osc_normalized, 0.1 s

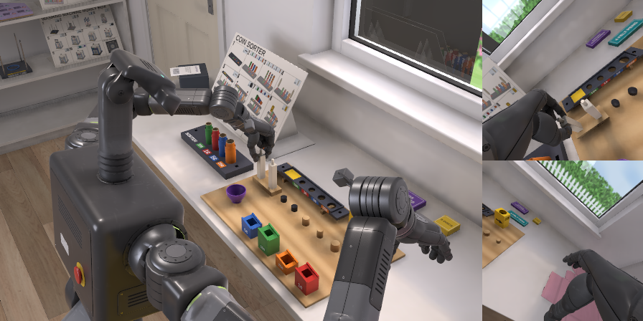R 419 -396 274, 0 0 -100, 100 0 0, 96, tips 15 -12 123, 21 106 124, 4 106 125, -13 107 122, -28 104 102. L 551 266 98, 0 0 -100, -100 5 0, 8, tips 15 -30 125, 15 -62 126, 6 -43 74, -10 -40 66, -22 -39 59. Base. Camera -201 -881 985, 43 72 -55, 85 -53 -3

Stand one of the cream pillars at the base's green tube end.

[0.000, 0.000, 0.000, 0.000, 0.000, 0.000, -1.00, 0.000, 0.000, 0.000, 0.000, 0.000, 0.000, 0.000, 0.000, 0.000, 0.000, 0.000, 0.000, 0.000, 0.000, 0.000, -0.001, -0.001, -0.008, 0.000, 0.000, 0.000, 1.00, 0.000, 0.000, 0.000, 0.000, 0.000, 0.000, 0.000, 0.000, 0.000, 0.000, 0.000, 0.000, 0.000, 0.000, 0.000, 0.000, 0.000, 0.000]
